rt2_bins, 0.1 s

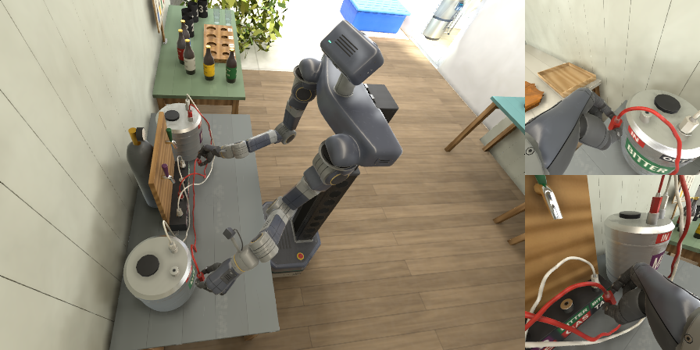R 533 -118 885, 57 22 -79, 48 -87 11, 6, tips 16 33 124, 16 62 126, 6 45 63, -10 43 55, -22 42 51. L 512 465 1033, 55 -27 -79, -55 -83 -10, 6, tips 16 -32 124, 15 -62 125, 7 -45 62, -10 -43 56, -22 -42 51. Base. Camera 458 699 1913, -17 -57 -80, -98 12 13

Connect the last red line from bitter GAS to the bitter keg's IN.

0 135 136 129 136 123 122 255 128 128 128 128 128 128 128 128 128 128 128 128 128 128 128 135 126 135 120 123 133 255 129 127 127 128 128 128 128 128 128 128 128 128 128 128 128 128 128 128
